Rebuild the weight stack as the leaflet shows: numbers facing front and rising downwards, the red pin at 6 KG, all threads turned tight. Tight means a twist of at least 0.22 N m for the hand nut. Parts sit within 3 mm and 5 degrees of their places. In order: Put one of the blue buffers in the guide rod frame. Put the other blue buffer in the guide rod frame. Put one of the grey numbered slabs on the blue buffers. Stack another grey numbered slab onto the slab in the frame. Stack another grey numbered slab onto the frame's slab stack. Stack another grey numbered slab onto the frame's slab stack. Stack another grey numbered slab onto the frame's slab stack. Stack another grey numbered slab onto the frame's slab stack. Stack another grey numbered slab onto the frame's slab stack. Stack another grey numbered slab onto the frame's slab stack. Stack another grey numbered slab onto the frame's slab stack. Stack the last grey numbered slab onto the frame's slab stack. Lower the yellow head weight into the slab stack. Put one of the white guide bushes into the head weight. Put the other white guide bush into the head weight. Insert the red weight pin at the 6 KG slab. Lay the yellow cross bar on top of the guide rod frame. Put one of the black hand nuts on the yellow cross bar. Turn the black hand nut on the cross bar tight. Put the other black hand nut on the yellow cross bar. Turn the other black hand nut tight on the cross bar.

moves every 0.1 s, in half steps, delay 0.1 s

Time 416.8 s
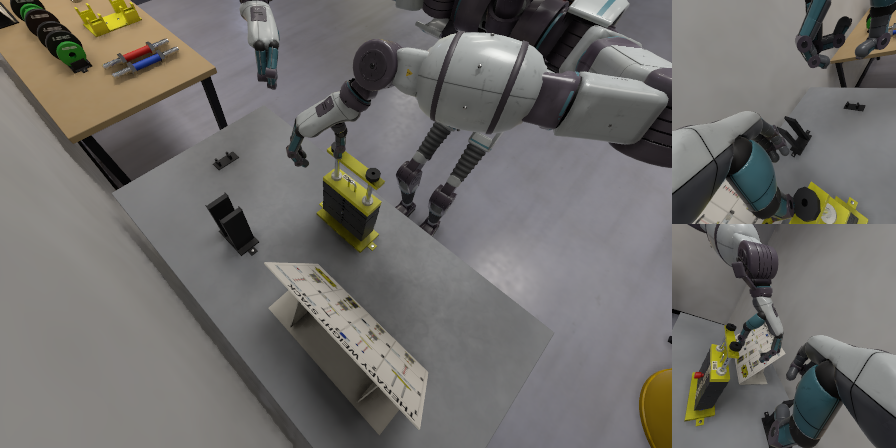C560 R465622418504595469512469406027t524526634i525591635m509555593e474612566 L492637379501600500597499526060t512484653i534404655m509404654e624572339

L504502553t511496500
L529502544t511503501e507486502
L545502527t508509502e527486494
L550502500t503512502
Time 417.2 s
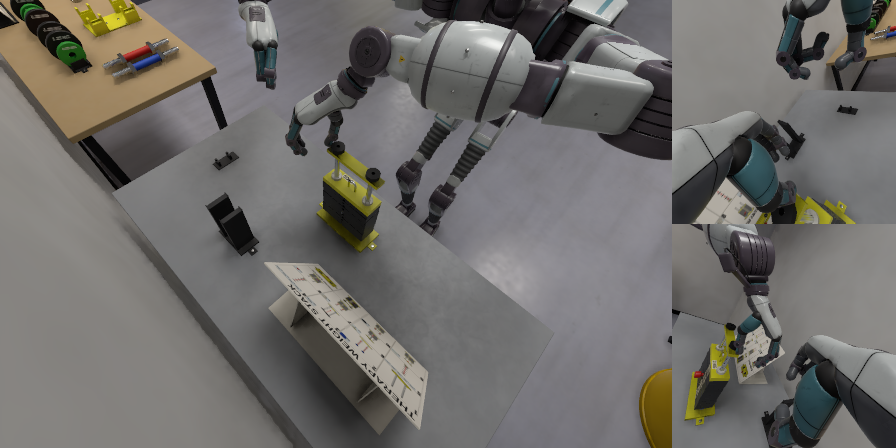C560 R464622419504595469512469406027t524526634i525591635m509555593e474612566 L493637389500600500597500526046t525470652i534404655m509404654e620570341

L547504474t499512501
L527502457t496510500
L505504451t493506500
L482504457t492501500e501506498
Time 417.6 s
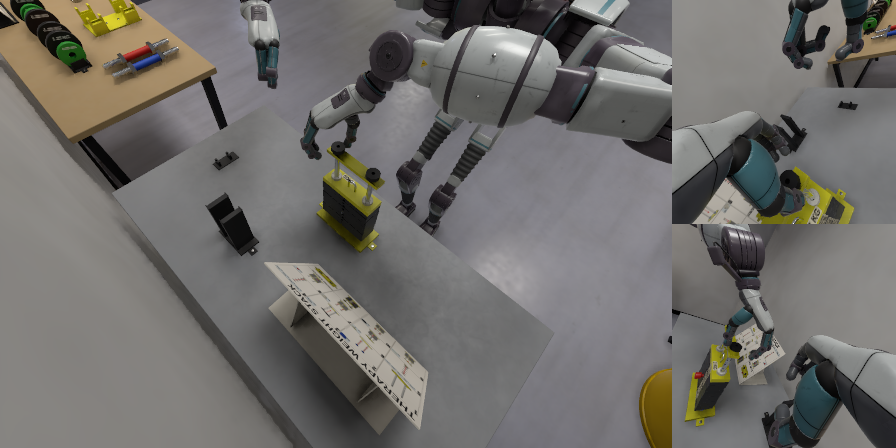C560 R465622418504595469512469406027t524526634i525591635m509555593e474612566 L501637383500600500596500526061t528486653i534404655m509404654e628571338

L465502470t493496500e481502505
L455500494t496493500e467502509
L456500514t499491500e458500514
L468500534t503490500e463496515
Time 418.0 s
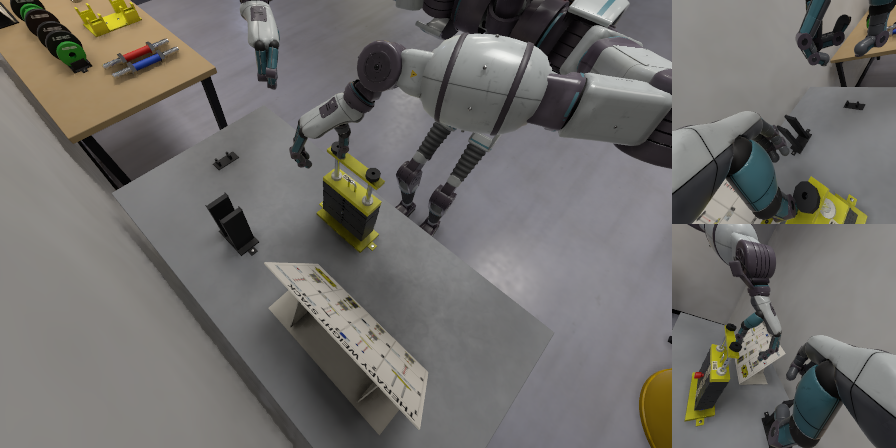C560 R465622418504595469512469406027t524526634i525591635m509555593e474612566 L494637379500600500597500526063t514487653i534404655m509404654e625572339

L484502548t508492500e469492515
L508502552t511497500e490486509
L531502543t511505501
L548502522t508510502
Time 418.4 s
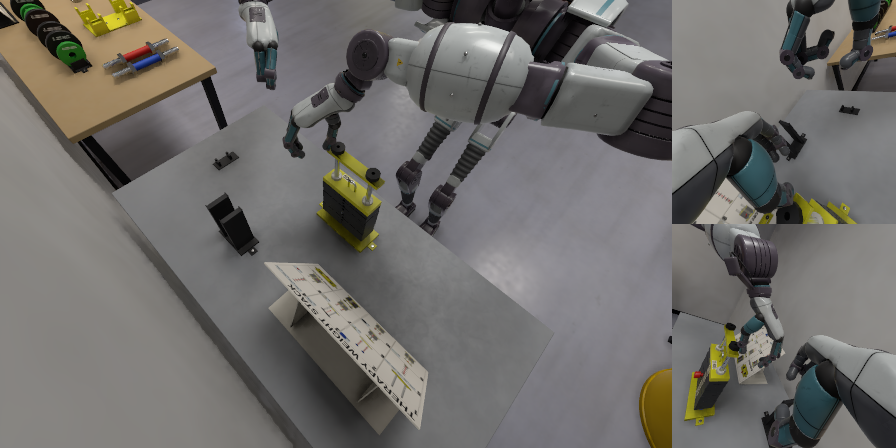C560 R464622418504595469512469406027t524526634i525591635m509555593e474612566 L491637387500600500597500525045t521469652i534404655m509404654e620570341

L553502496t503512502
L541502470t499511501
L525504456t495509500
L501504452t493505500e521504492
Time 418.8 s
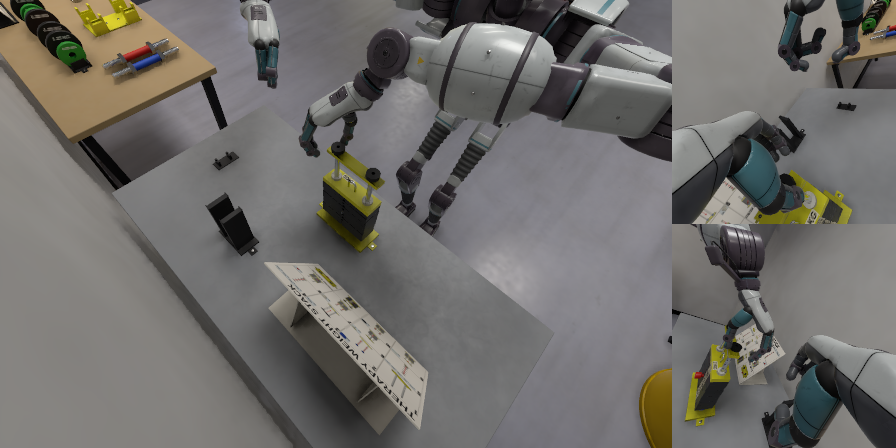C560 R465622419504595469512469406027t524526634i525591635m509555593e474612566 L500637386500600500597500526058t529483654i534404655m509404654e627570339

L478502458t492500500
L460500476t494495500
L453502496t497494500
L459502518t500491500
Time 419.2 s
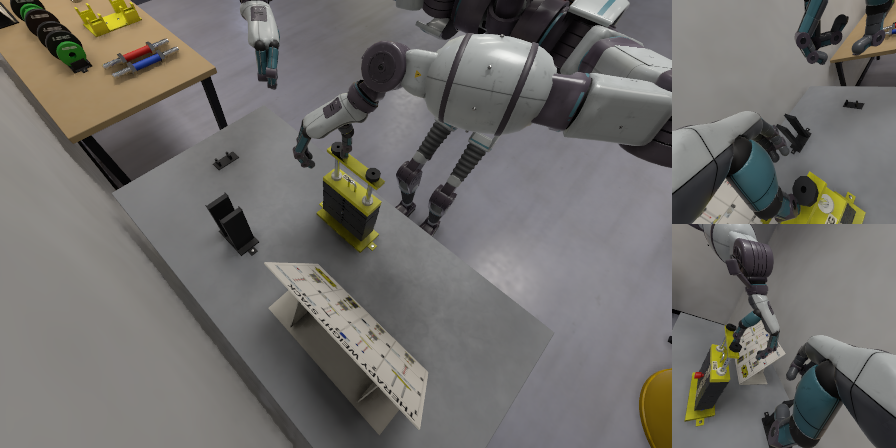C560 R465622418504595469512469406027t524526634i525591635m509555593e474612566 L495638378500600500597500526065t517489653i534404655m509404654e627572338

L469500538t505489500
L489500551t509492500e477488513
L511500555t513496501e492484508
L535502544t514504502e511486501
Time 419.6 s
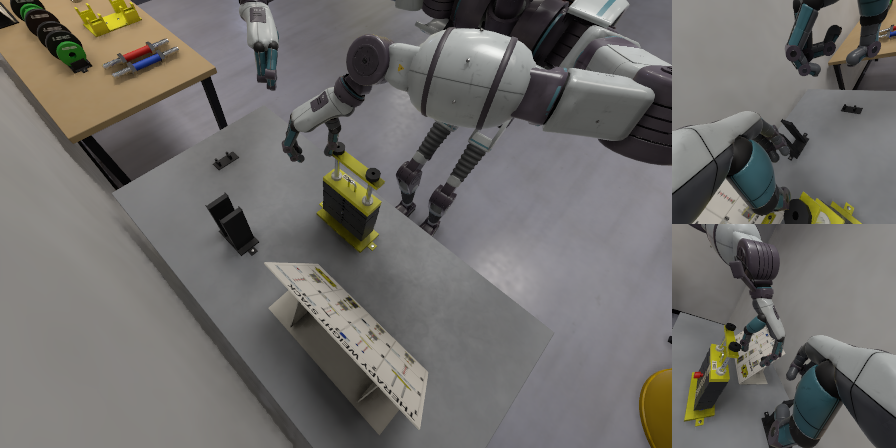C560 R464622418504595470512469406027t524526634i525591635m509555593e474612566 L490637384500600500597500525045t514470651i534404655m509404654e620571341

L552504521t511512502
L551504490t504512501
L544502471t501509500
L537502477t496506500
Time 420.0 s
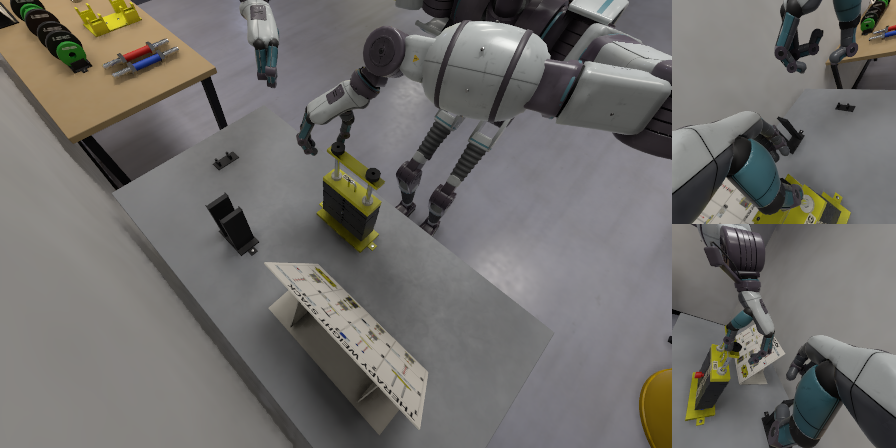C560 R465622419504595469512469406027t524526634i525591635m509555593e474612566 L499638388500600500597500526055t529479653i534404655m509404654e625570340

L532500497t494503500
L519498507t495499500
L508498506t496498500
Lt497497500
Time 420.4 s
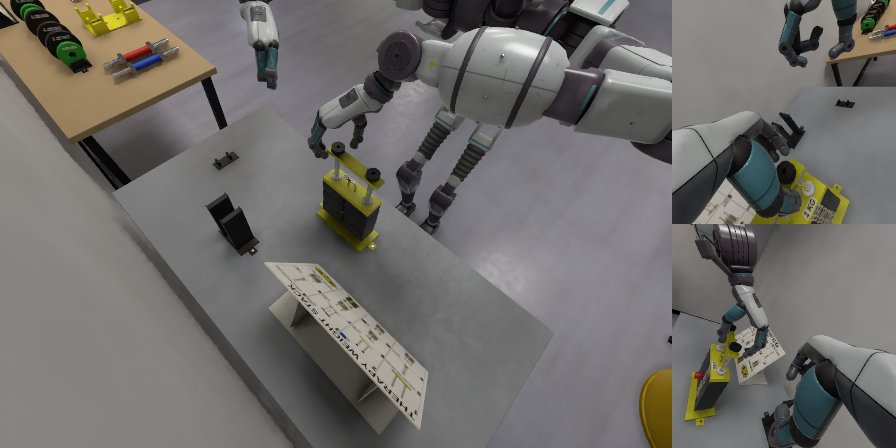C560 R465622418504595469512469406027t524526634i525591635m509555593e474612566 L505638386500600500597500526058t523483653i534404655m509404654e631571337

hold
hold
hold
L498502499
